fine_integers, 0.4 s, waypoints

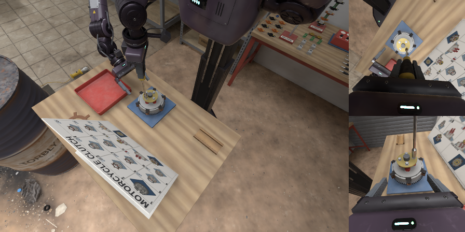R 337 -178 936, 1 84 -54, 100 -1 0, 110. L 364 -90 1111, 1 -1 -100, 81 59 0, 29. Base. Camera 611 255 1539, -38 -28 -88, -65 76 4
33672,-17803,93614,-16229,-16104,-8850,11000,36408,-8974,111054,14249,27849,-99,2914,0,0,0

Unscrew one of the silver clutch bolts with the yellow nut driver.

33692,-17800,93596,-16231,-16097,-8842,11000,36560,-8844,111054,25259,18454,-217,22,-8,42,5
